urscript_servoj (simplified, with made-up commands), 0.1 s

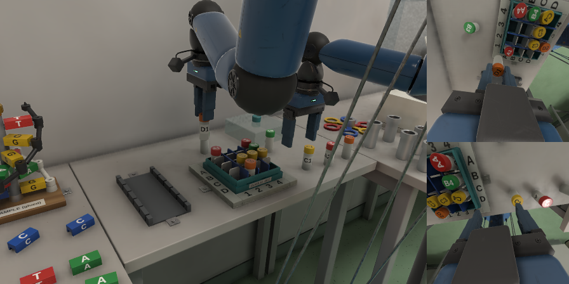R joints -26 -15 113 0 -97 27, 313 -98 105, 0 1 -100, 0 -100 -1, 75. L joints -17 5 103 0 -108 -73, 450 104 165, 1 0 -100, -100 0 -1, 26. Torso joints 819. Base. Camera -217 525 452, 75 -51 -42, -55 -84 3
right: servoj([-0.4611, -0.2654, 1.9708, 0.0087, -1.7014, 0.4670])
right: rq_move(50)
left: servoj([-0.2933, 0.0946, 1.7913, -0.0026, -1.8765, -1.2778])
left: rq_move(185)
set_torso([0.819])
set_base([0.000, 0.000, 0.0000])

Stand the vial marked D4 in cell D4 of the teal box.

right: servoj([-0.2352, -0.3338, 2.0226, 0.0004, -1.6859, 0.2400])
left: servoj([-0.3592, -0.0328, 1.9345, -0.0002, -1.8988, -1.2115])
left: rq_move(254)
set_base([0.000, 0.000, 0.0002])
